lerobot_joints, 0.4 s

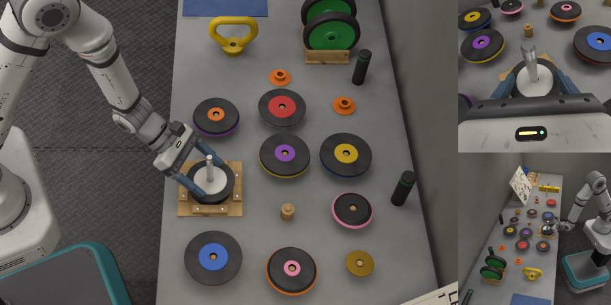R joints -1 32 138 -121 48 -11, 516 -131 916, 51 -63 -59, -78 -63 0, 81. Torso joints 516. Camera 256 -772 2041, 24 50 -83, 90 -43 0
{"j1.pos": -1.4, "j2.pos": 31.6, "j3.pos": 138.3, "j4.pos": -120.7, "j5.pos": 47.9, "j6.pos": -10.9, "grip.pos": 74, "t1.pos": 516.1}

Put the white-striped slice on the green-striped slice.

{"j1.pos": -1.4, "j2.pos": 29.6, "j3.pos": 138.6, "j4.pos": -119.4, "j5.pos": 46.9, "j6.pos": -12.8, "grip.pos": 81, "t1.pos": 516.1}
